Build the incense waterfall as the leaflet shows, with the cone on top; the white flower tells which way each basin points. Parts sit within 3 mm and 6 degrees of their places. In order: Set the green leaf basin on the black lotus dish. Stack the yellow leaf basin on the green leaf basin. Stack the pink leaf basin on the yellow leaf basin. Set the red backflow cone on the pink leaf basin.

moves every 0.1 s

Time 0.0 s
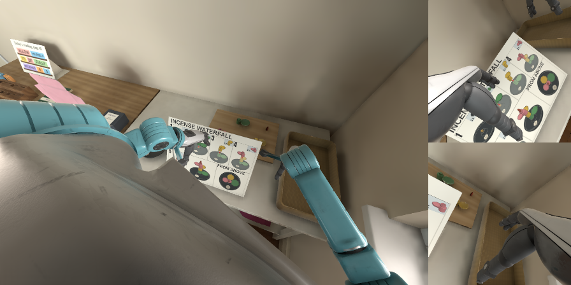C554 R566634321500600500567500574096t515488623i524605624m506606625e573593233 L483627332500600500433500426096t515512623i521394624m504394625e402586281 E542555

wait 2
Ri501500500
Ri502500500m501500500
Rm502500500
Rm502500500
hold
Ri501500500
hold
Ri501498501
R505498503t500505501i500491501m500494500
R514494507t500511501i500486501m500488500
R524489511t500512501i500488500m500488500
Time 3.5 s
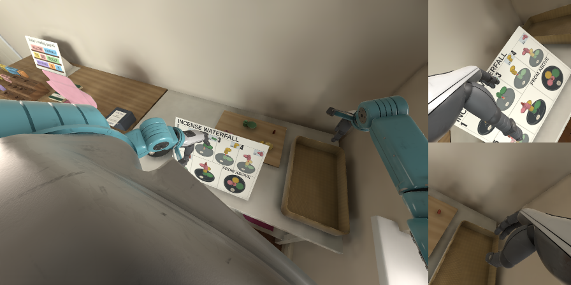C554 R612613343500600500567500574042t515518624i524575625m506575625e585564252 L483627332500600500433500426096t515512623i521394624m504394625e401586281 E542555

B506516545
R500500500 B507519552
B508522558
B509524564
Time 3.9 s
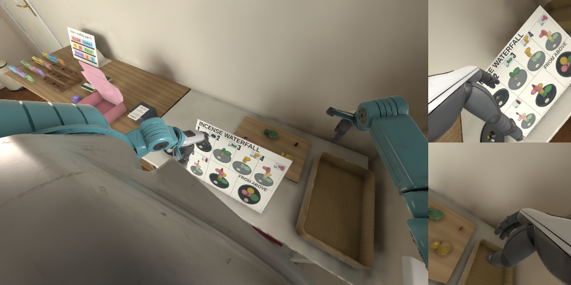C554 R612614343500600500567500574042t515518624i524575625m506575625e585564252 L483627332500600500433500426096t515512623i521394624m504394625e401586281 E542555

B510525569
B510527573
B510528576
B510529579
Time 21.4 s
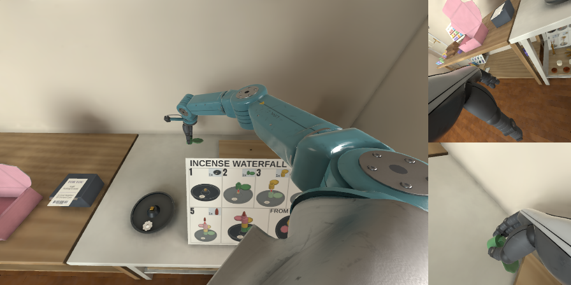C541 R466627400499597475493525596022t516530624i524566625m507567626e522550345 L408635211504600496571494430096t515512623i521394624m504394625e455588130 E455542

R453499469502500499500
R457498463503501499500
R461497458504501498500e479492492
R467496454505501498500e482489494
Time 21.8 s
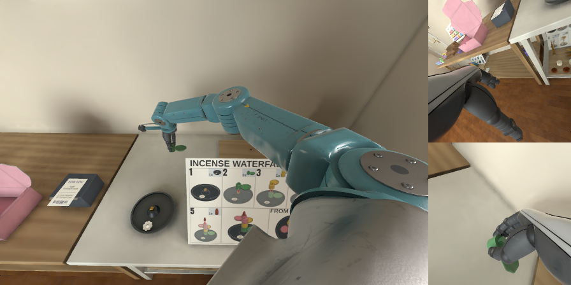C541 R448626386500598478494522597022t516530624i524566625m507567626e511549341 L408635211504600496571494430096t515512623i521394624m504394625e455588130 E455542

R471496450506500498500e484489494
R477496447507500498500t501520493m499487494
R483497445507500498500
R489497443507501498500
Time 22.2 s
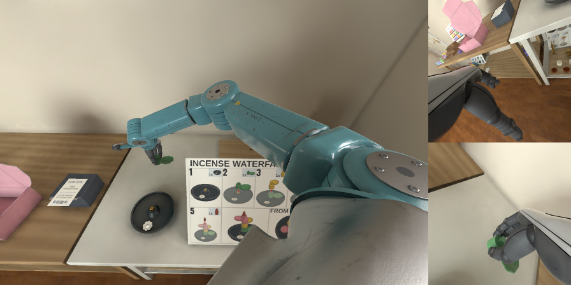C541 R438625364503599488495512599022t516530624i524566625m506567625e505545339 L408635211504600496571494430096t515512623i521394624m504394625e455588130 E455542

R494498442506501498500e486493492
R499499442506500499500e485494491
R503502443506500499500e485498490
R507506445505500499500e484503489
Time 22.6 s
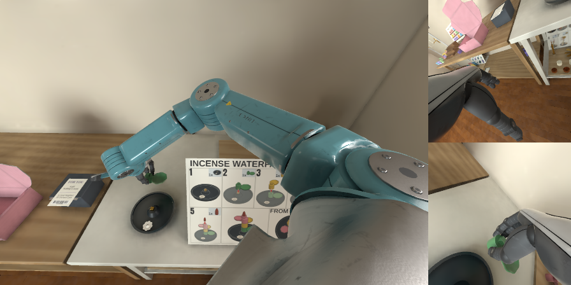C541 R437625341504600498496502600022t516530624i524566625m506567625e499543335 L408635211504600496571494430096t515512623i521394624m504394625e455588130 E455542

R509510450504500498500e483507487
R509514459503500499500
R508518470502500499500
R506519482e496519493
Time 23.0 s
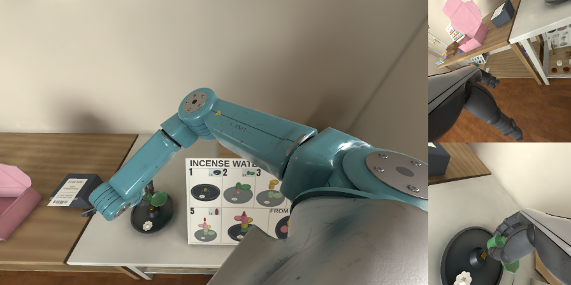C541 R440630324505600503495497600022t516530624i524566625m506567625e493547330 L408635211504600496571494430096t515512623i521394624m504394625e455588130 E455542

R503517491e501521496
R501510497e502514498
hold
hold
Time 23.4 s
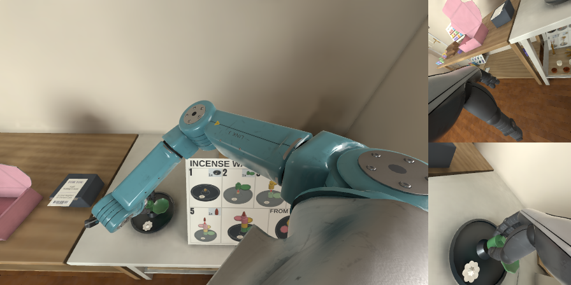C541 R441635321506600503495497600022t516530624i524566625m506567625e494553329 L408635211504600496571494430096t515512623i521394624m504394625e455588130 E455542

hold
R501502501500499501500
R502503501501499502500
R502505500
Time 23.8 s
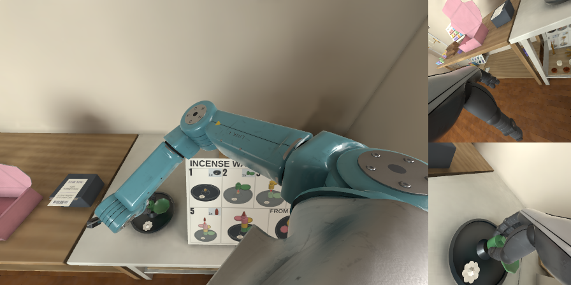C541 R442636322504600504495496600022t516530624i524566625m506567625e494554329 L408635211504600496571494430096t515512623i521394624m504394625e455588130 E455542

R501506500500500501500
R500506500
R500506500
R500506500
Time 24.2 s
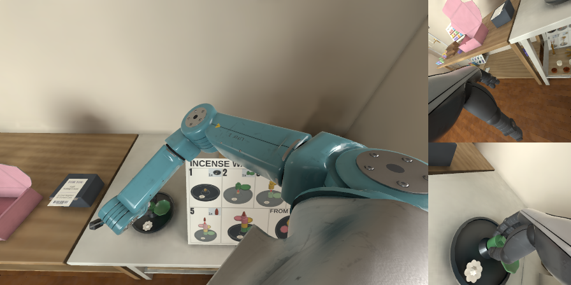C541 R442638321503600504495497600022t516530624i524566625m506567625e495555329 L408635211504600496571494430096t515512623i521394624m504394625e455588130 E455542

R500505500
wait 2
R500501500t500510497i499495499m500494498
Rt500499500i500499500m500499500
Ri500501500m500501500
Rt500499500i500502500m500502500
Rt500499500i500503500m500502500
Rt500498500i500503500m500503500
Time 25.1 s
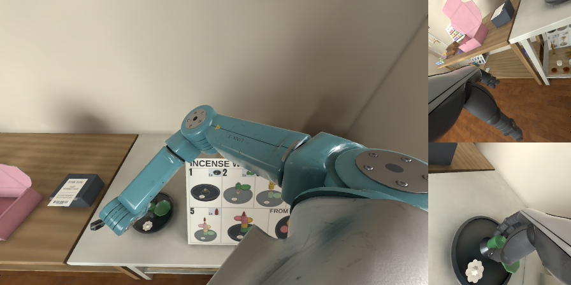C541 R442639321503600504495497600027t516527624i524568625m506569625e494556329 L408635211504600496571494430096t515512623i521394624m504394625e455588130 E455542

Rt500496500i500503500m500503500
hold
Rt500497500m500501500
Rt500498500
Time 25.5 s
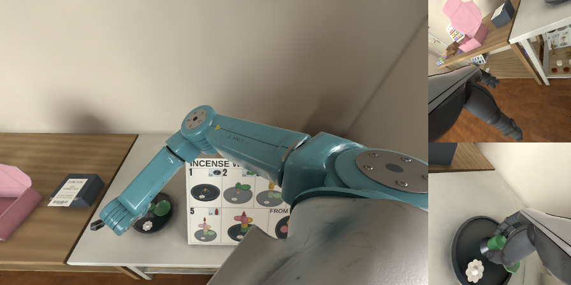C541 R442639321503600504495497600033t516523624i524571625m506572625e494556329 L408635211504600496571494430096t515512623i521394624m504394625e455588130 E455542

R500495500t500495500i500504500m500503500
R500487500
R500475501
R499463501e502476508
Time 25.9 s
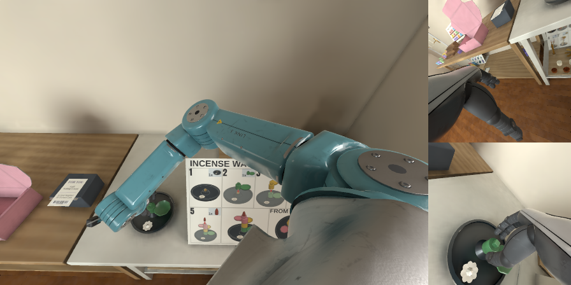C541 R442632322503600504495496600041t516519624i524575625m506575625e495553330 L408635211504600496571494430096t515512623i521394624m504394625e455588130 E455542

R496456510499496500500e508469513
R492457526496489500500e520467519
R493463538494482500500e533469524
R499470542492476499500e542473525
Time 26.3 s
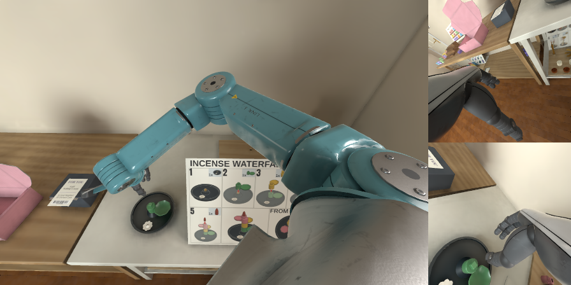C541 R439615332503600498476502597041t516519624i524575625m506575625e503540337 L408635211504600496571494430096t515512623i521394624m504394625e455588130 E455542

R508477539492473499500e549480524
R515482536493473499500e550485520
R520488531494475499500e547490515
R524492527494476498500
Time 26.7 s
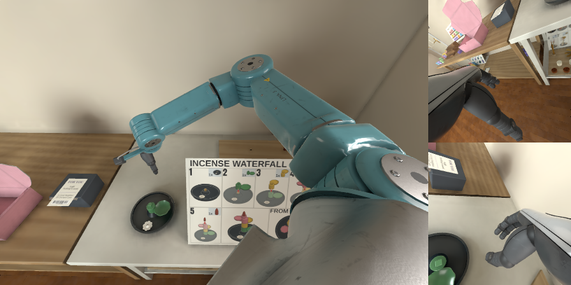C541 R446608346507599490443512581041t516519624i524575625m506575625e522533346 L408635211504600496571494430096t515512623i521394624m504394625e455588130 E455542

R526494524495477498500
R528496522496479498500
R530498520496480498500
R531499518496481497500
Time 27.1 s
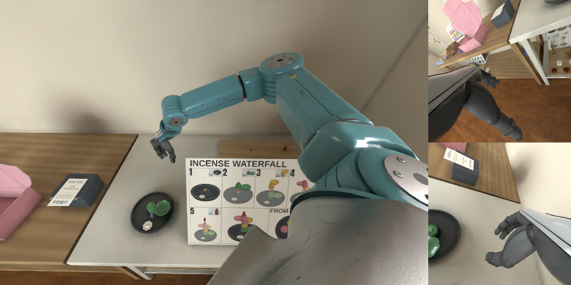C541 R458607355514598487422519559041t516519624i524575625m506575625e539533348 L408635211504600496571494430096t515512623i521394624m504394625e455588130 E455542

R531500515497481497500
R532500513498481498500e529498498
R534501513498482498500e526500498
R535502513498482498500
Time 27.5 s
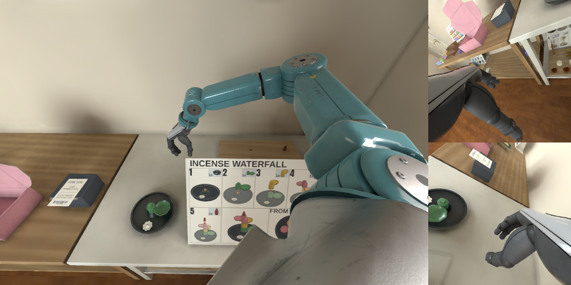C541 R472607361520597488410523536041t516519624i524575625m506575625e551532348 L408635211504600496571494430096t515512623i521394624m504394625e455587130 E455542

R536504511498482497500
R537502511498481498500
R541504510498481498500
R543505510499480498500
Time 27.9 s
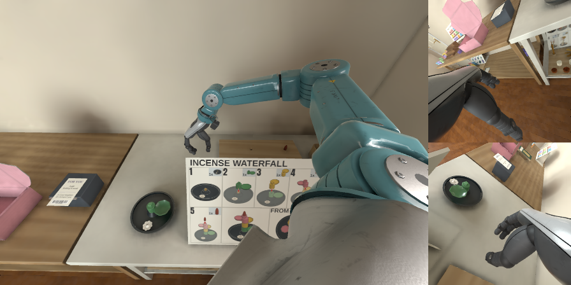C541 R489608365525596492404526511041t516519624i524575625m506575625e563535345 L408634211504600496571494430096t515512623i521394624m504394625e455587130 E455542

R544506509499480498500
R547507508499479498500
R549507508499478498500e523502490
R551507507498478498500e522501489
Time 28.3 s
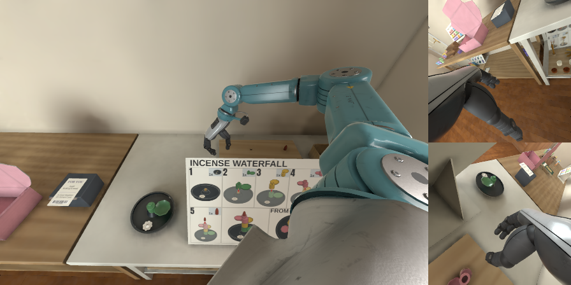C541 R508611369528596499406528481041t516519624i524575625m506575625e573538342 L408635211504600496571494430096t515512623i521394624m504394625e455588130 E455542

R553508507498478499500e520502490
R555509507499477499500
R556509506499476499500
R557510505498476499500
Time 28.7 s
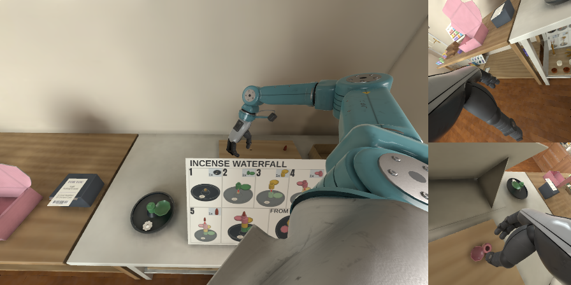C541 R531615372528596506417528451041t516519624i524575625m506575625e582539337 L408635211504600496571494430096t515512623i521394624m504394625e455588130 E455542

R558511505498476500500
R558511505498475500500
R557511504498474500500
R555511503498474499500
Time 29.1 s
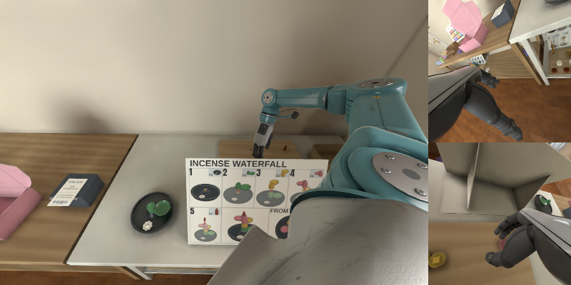C541 R555619374524596513440525424041t516519624i524575625m506575625e587540333 L408635211504600496571494430096t515512623i521394624m504394625e455588130 E455542

R553512503498474499500
R550514503497475499500
R543515503497477499500
R533516503498480499500
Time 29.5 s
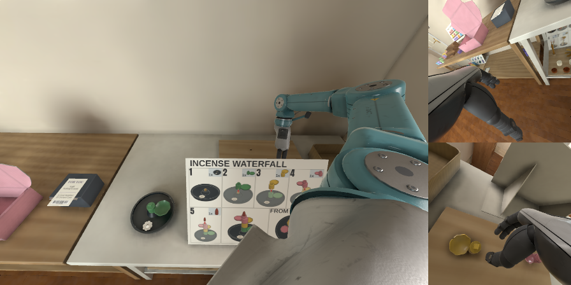C541 R574625375519597516469522407041t516519624i524575625m506575625e588541332 L408635211504600496571494430096t515512623i521394624m504394625e455588130 E455542

R522517502499485499500
R513517501
R506514501
R502507501500500500500
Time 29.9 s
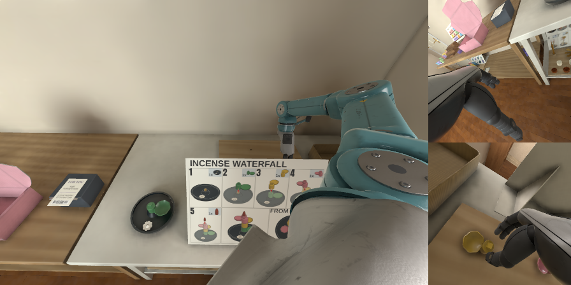C541 R579631375518597517478521405041t516519624i524575625m506575625e586543334 L408635211504600496571494430096t515512623i521394624m504394625e455588130 E455542

hold
hold
R500508500
R501517501
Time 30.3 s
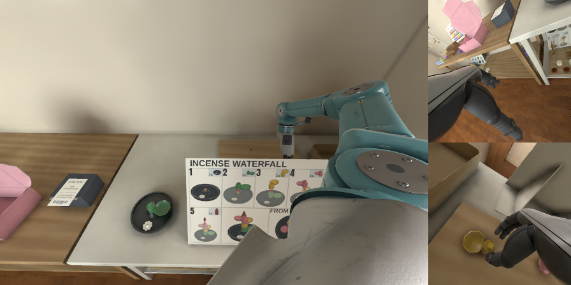C541 R579633376518597517478521405041t516519624i524575625m506575625e585543335 L408635211504600496571494430096t515512623i521394624m504394625e455588130 E455542

R501522501t500504500i500498500m500498500
R501522501499500500500t500502500
R501518501t500503500
R501513501t500509499i500495499m500496499
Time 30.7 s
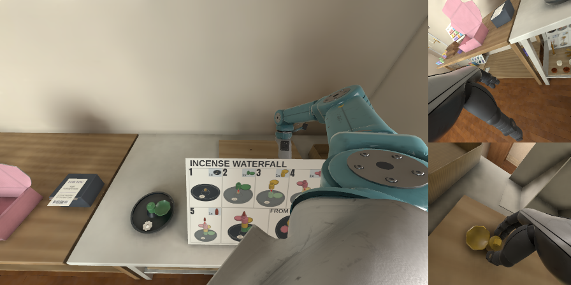C541 R580642376518597516478520405037t516522624i524573625m506573625e579548338 L408635211504600496571494430096t515512623i521394624m504394625e455588130 E455542

R501507500t499500500i500499500m500499500
Rt500507499i500496499m500496499
Rt501512497i499493499m500493498
R500500500t501510498i499494499m500494499
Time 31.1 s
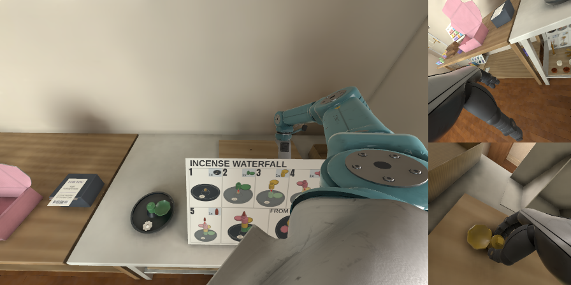C541 R580643376518597516478520405025t516528623i523568625m506568624e578549338 L408635211504600496571494430096t515512623i521394624m504394625e455588130 E455542

Rt501513497i499494499m500494499
R500499500t501514496i499493498m500494498
R500494500t501516495i499491498m500492497
R500487500t501516495
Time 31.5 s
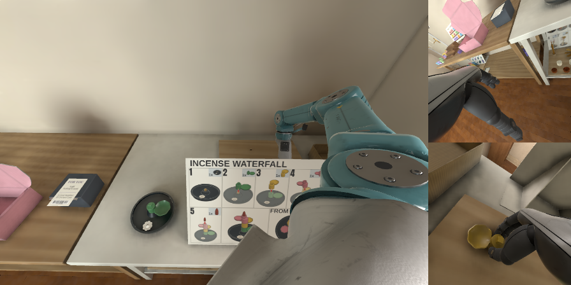C541 R580641376518597516478520405023t516530623i523568625m506568624e579548338 L408635211504600496571494430096t515512623i521394624m504394625e455588130 E455542

R500479500m499491497
R500475500i499491498
R500477500
R500482500
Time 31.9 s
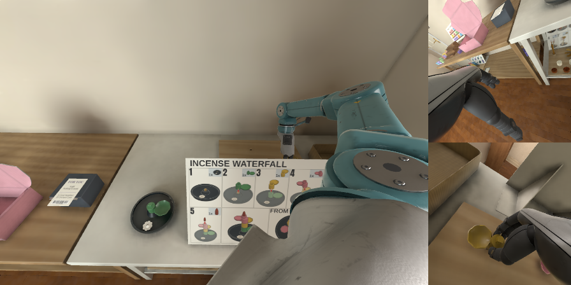C541 R580632376518597516478520405023t516530623i523567625m506567624e584544335 L408635211504600496571494430096t515512623i521394624m504394625e455588130 E455542

R500490500
hold
hold
hold
R492493501t501517495i499490498m500491497
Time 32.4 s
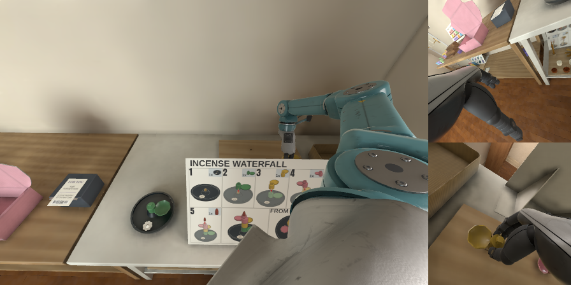C541 R580630376518597516478520405023t516530623i523567625m505567624e585543334 L408635211504600496571494430096t515512623i521394624m504394625e455588130 E455542

R482487503t501519495m500490497
R469487506t501519494i499489497
R458491508m500489496
R450495508500500501500t501519494i499488497
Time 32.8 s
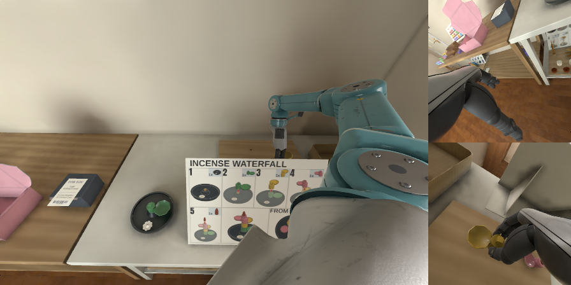C541 R568626378518597516478520405022t515530623i524567625m505567625e582543337 L408635211504600496571494430096t515512623i521394624m504394625e455588130 E455542

R447498508e473498514
R446500507500500501500
R445500507501500501500
R445502504
